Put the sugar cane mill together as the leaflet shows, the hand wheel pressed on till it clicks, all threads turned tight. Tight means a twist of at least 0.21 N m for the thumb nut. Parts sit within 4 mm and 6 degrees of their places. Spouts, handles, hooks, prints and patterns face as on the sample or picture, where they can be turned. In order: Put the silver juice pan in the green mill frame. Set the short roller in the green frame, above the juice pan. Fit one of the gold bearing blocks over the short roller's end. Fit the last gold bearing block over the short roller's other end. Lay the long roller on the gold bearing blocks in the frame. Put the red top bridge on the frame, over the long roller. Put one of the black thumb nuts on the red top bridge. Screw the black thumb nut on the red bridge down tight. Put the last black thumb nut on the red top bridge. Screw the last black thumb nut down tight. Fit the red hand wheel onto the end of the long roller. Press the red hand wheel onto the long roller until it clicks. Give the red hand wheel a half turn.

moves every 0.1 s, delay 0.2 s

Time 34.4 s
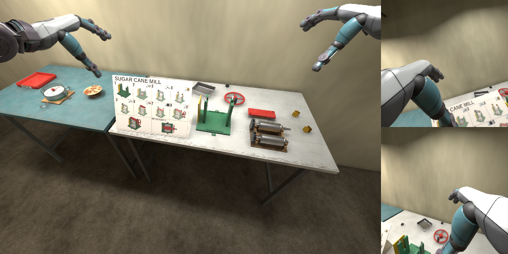C549 R591551377451581531507468595119t521463638i530652639m506652639e649596259 L421558378535582545486552416119t521514652i530370654m506370654e333569246 E500548

R461538526500487491500 L471546502504508512500
R462536526500488491500 L475539502503507510500
R461536526500488490500 L480530501503505508500
R461537526500488490500 L487520501502503506500
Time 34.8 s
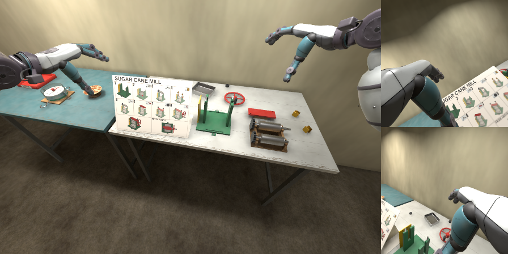C549 R578564386456587523488469594119t521463638i530652639m506652639e643599267 L410575379527584547470554421119t521514652i530370654m506370654e330564237 E500548

R461537526500487491500 L493511501
R461537525500488491500 L497505501500501501500
R461537525500488491500 L499501500
R461537525500488491500
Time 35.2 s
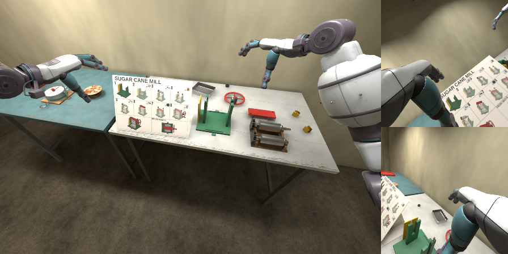C549 R561581398466593514465474590119t521463638i530652639m506652639e631601282 L405583380523585548463553424119t521514652i530370654m506370654e329561234 E500548

R461537526500488491500
R461538526500488490500
R460538526500488490500
R460537525500487490500
